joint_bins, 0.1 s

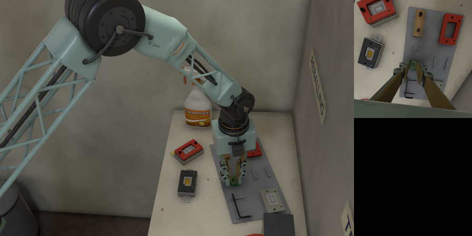R joints -41 49 96 0 35 113, 655 542 34, 0 0 -100, 95 30 0, 26. Torso joints 164. Camera 691 -274 1059, -18 72 -67, 98 16 -9

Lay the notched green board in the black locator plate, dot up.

128 126 128 128 130 128 34 128
